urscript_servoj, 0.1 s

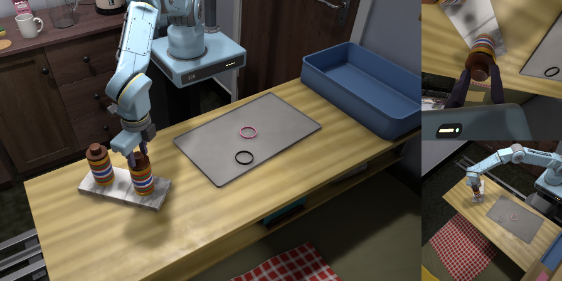R joints 40 57 6 54 -29 82 -89, 600 -411 149, 0 0 -100, -51 86 0, 38. Torso joints 542. Base. Camera 1245 -585 775, -64 37 -68, 51 86 -2
servoj([0.6971, 0.9992, 0.1120, 0.9389, -0.5079, 1.4310, -1.5519])
rq_move(119)
set_torso([0.542])
set_base([0.000, 0.000, 0.0000])

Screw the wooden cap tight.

servoj([0.7468, 0.9986, 0.2001, 0.9522, -0.5866, 1.4231, -1.9720])
